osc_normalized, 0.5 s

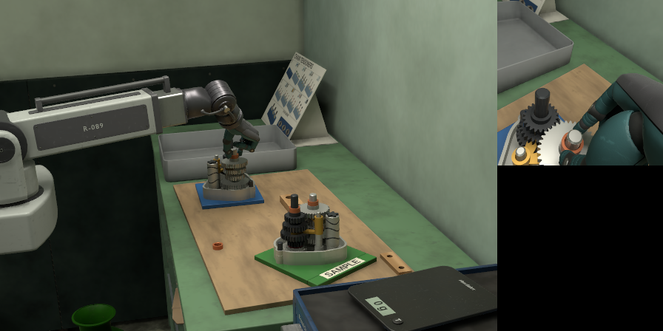R 617 230 143, -21 33 -92, 91 41 -6, 5, tips 16 29 123, 16 63 122, 7 33 78, -9 29 70, -18 31 62. Base. Camera 305 -1556 695, 18 93 -31, 98 -20 -4

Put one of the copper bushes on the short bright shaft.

[0.001, 0.000, -0.002, 0.000, 0.000, 0.000, 0.76, -0.004, -0.059, 0.010, -0.007, 0.051, 0.005, 0.000, 0.000, 0.000, 0.001, 0.001, 0.007, -0.007, 0.000, -0.004, 0.000, 0.000, 0.000]
